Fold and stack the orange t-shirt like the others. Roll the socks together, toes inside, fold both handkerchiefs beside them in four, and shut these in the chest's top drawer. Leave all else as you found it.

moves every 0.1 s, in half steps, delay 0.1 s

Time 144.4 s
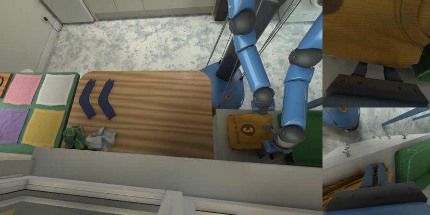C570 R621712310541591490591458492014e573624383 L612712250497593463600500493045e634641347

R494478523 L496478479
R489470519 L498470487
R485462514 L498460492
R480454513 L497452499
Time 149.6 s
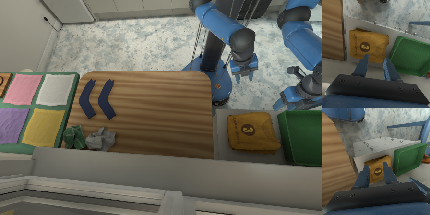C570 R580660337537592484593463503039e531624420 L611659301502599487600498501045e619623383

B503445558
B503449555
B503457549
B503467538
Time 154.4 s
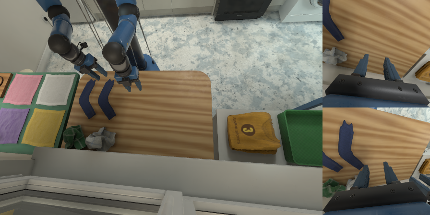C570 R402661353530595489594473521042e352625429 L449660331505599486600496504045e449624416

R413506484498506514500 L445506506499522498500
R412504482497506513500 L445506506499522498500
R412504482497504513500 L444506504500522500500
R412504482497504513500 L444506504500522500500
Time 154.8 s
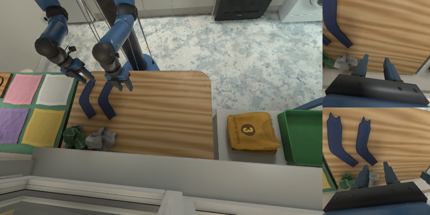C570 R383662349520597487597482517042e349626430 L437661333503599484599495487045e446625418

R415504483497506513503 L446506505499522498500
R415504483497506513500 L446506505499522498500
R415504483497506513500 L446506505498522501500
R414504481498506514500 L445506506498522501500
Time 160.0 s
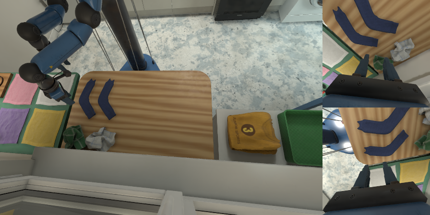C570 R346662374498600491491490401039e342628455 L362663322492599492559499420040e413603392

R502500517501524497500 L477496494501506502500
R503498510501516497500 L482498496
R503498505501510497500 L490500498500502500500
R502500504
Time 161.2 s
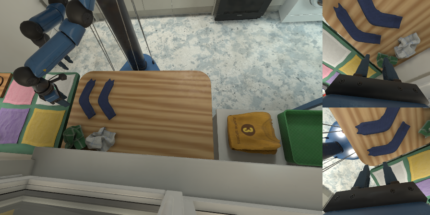C570 R347665378499600492470492405039e341629458 L356665320491599494556500417039e408598388

R500544500e499540503 L499544498e499538498
R500550500e500542504 L500550500e499538498
R500544500e499540503 L500544500e500540500
R500538500e500540500 L500538500e500540500
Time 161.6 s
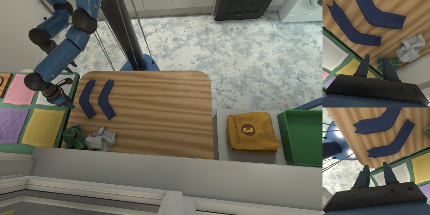C570 R347675377499600492470492405039e341638459 L356675320491599494556500417039e408607388

R501538502e500540500 L500538500e500540500
R500540500e500540500 L500540500e500540500
R500538500e500540500 L500538500e500540500
R502538499e500540500 L500538500e500540500
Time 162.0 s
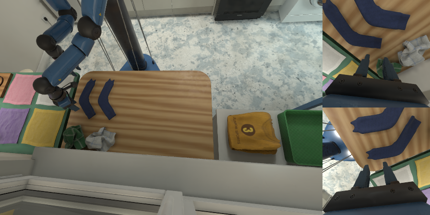C570 R347684378499600492470492405039e341647459 L356684320491599494556500417039e408615388

R502538499e500540500 L500538500e500540500
R500538500e500540500 L500538500e500540500
R500540500e501540502 L500540500e500540500
R500540500e499540503 L501540502e500540500
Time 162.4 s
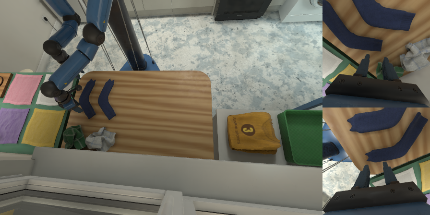C570 R347692377499600492470492405039e341655459 L356693320491599494556500417039e408624388

R500536500e500540500 L501536502e500540500
R501538502e501540502 L500538500e500540500
R500540500e501540502 L500540500e499540498
R500538500e500540500 L500538500e500540500
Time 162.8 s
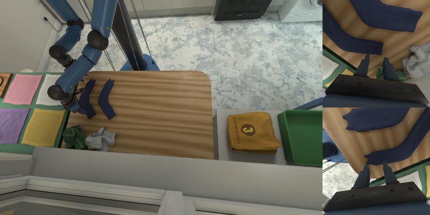C570 R347701378499600492470492405039e341664459 L356701320491599494556500417039e408633388

R500538500e500540500 L500538500e500540500
R500538500e500540500 L500538500e500540500
R500532500e500540500 L500532500e500540500
R500520500e501536497 L500520500e500536500
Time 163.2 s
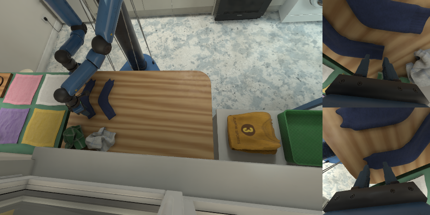C570 R347710377499600492470492405039e341673459 L356710320491599494556500417039e408642388

R501510502e499520498 L501510502e500520500
L501502502
R500500500
hold
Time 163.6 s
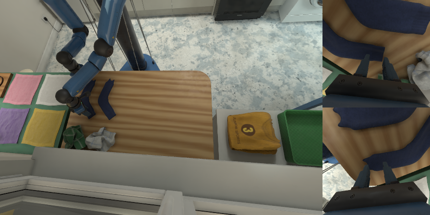C570 R347711377499600492470492405039e341678458 L356712320491599494556500417039e408647388

hold
R500504500 L500504500
R500510500503502501497 L498510501
R497518499506502499500 L497516504502500499500
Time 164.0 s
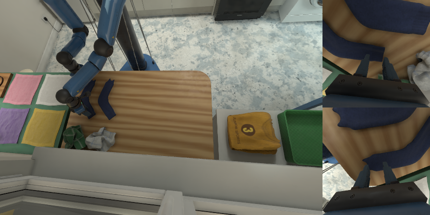C570 R347712377499600492470492405039e341678458 L356712320491599494556500417039e408647388

R496522497508500498500 L496522506501500497497
R498526496509500500500 L496526505501498497500
R498528496509500500500 L495528503
R499524498 L496522502
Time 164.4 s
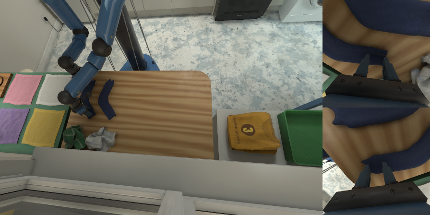C570 R346717377499600498470498405036e342678456 L355717321493600495556500417039e407645387

R500518500 L499518503
R500514500 L501512502
R500510500 L500510500
R500508500 L500508500
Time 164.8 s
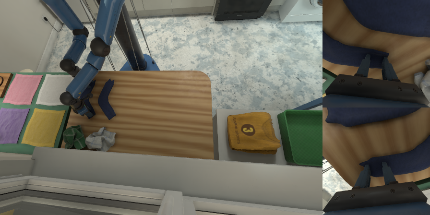C570 R346721376500600500470500405036e342678455 L355721322493600495556500417036e406643386

R500506500
L500506500
hold
hold
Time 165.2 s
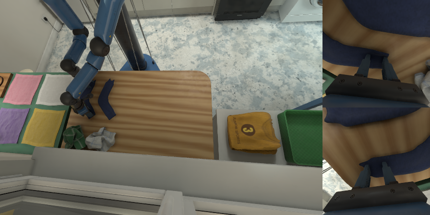C570 R346722377500600499470499405036e342678455 L355721321493600495556500417036e406643386

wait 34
R499504498502500499496 L499504503500500500496
R498504496502500499490 L497504504500500500492
R499504494 L497506504
R499504494500500500490 L496504506503500501490
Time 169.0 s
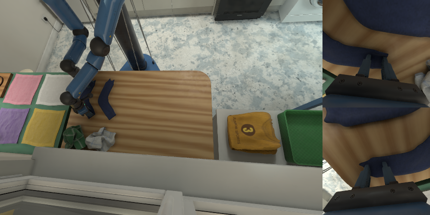C570 R346722376500600500470500405036e342678454 L354721322493600495556499417028e406643386

R497504495500500500490 L496504506
R497504495500500500492 L496504506500500500496
L496504506
R498504496500500500496 L496504506500500500496
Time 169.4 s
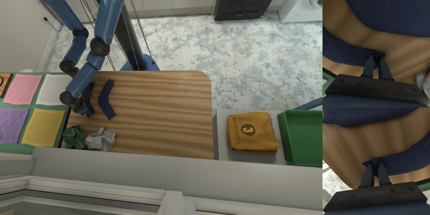C570 R346722375500600500470500405018e342678453 L354721323493600495556500417019e406643387

R499504494 L498504505
R499504494500500500496 L498504505502500499495
R497504495 L498504505
R497504495500500500497 L498504505500500500497
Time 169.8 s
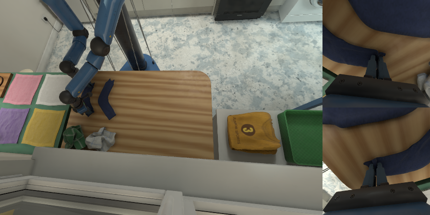C570 R346722374500600500470500405010e342678453 L353721324493600495557500418009e405644387

R497504495 L496504506
R497502495
L499504503
hold
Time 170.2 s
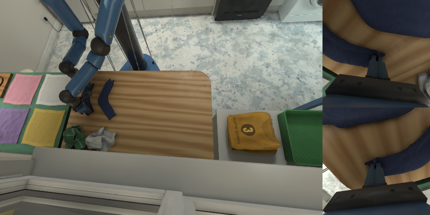C570 R345722373500600500470500405004e342678452 L352721324493600495557500418005e405644388

hold
R500504500500500500495
hold
R499502498 L499504503
hold
L501504502
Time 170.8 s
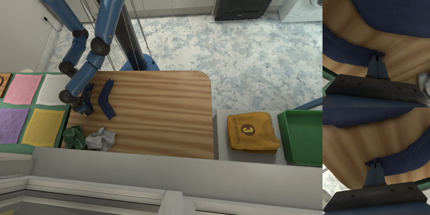C570 R345722373500600499470499405003e342678452 L352721325493600495557500418005e405645388

hold
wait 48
R502498499 L503500501
R504494500498500501500 L504494500
R506488499496500500500 L507488501502500499500
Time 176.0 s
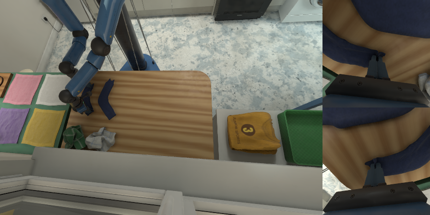C570 R345721373500600499469499405003e342678451 L352721325493600495557500418005e405645388

R507484501494500501500 L507482501
R511480499491500500500 L511480499502500499500
R513478500491500500500 L515480499
R518480500494500501500 L518480500501500497500
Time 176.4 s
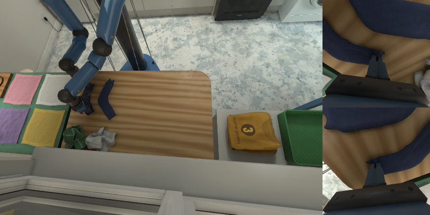C570 R347718373500600494469494405003e342678453 L354717324494600496557500418005e407646389

R521482498494500501500 L522482500
R523484497494500501500 L523484497501500497500
R526486498494500501500 L526486498
R526486498495500498500 L526484498502500499500
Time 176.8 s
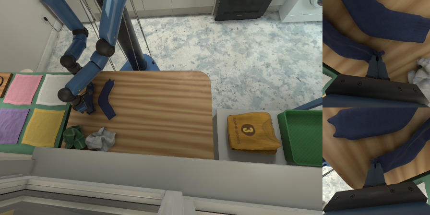C570 R352714372498599489469489405003e341678454 L359714324495600497557500418005e409649390

R524486499495500498500 L524486499504500498500
R521488498496500500500 L520490499
R518490500496500500500 L518492500501500497500
R513492500 L515492499
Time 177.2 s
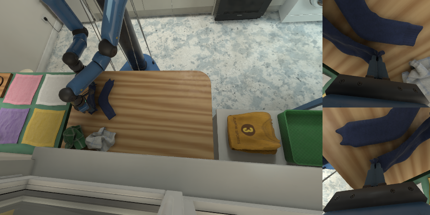C570 R357711372499599486469486406003e341678454 L364711324496600498557501418005e412651390

R509494500498500501500 L511492499
R506496499
hold
hold
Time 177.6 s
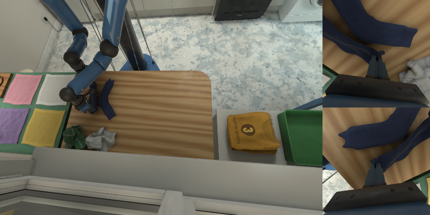C570 R359710372498599484470485406003e341678454 L366710324497600498557500418005e413652390

hold
R503500501 L504500500
R509500500 L509500500
R513500498 L513500500
R517500498 L518502500
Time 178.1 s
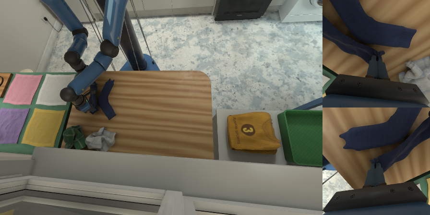C570 R360710372498599485470485406003e341678454 L367710323497600498557500418005e414652391

R522502500 L520502499
R524502499 L524502499
R524502499 L526500498
R526500498502500499500 L526500498
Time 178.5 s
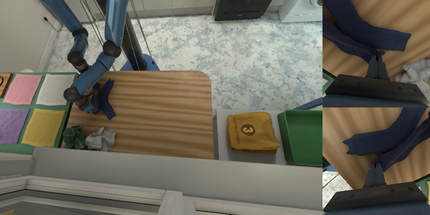C570 R365711371498599485470485406003e341678452 L372710323497600498557500418005e416654391

R527502500 L526502498
R526502498 L526504498
R526504498 L527504500
R524506499502500499500 L525506501
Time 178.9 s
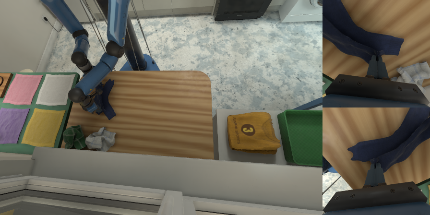C570 R371711371499599485469486406003e342678450 L378711323497600498557500418005e419656392

R522510500506500499500 L524510499
R521514498509500500500 L521514498501500497500
R521518498509500500500 L519518497
R520518499508500498500 L517518498501500497500
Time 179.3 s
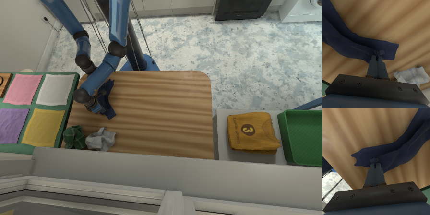C570 R376714370499600490469491405003e344678446 L383713322498600499557500418005e422658393

R517516498508500498500 L518518500
R515516499508500498500 L518518500502500499500
R515516499506500499500 L516516501
R513514500506500499500 L513512498501500497500
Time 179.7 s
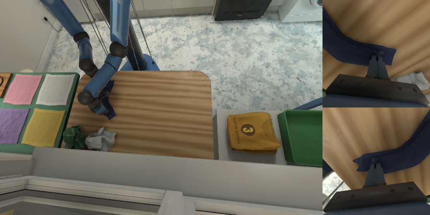C570 R379718370500600497469497405003e346678442 L387718322499600500557500418005e424659393

R509510500504500500500 L509510500
R506506499503500501500 L506506499
R504502500
hold
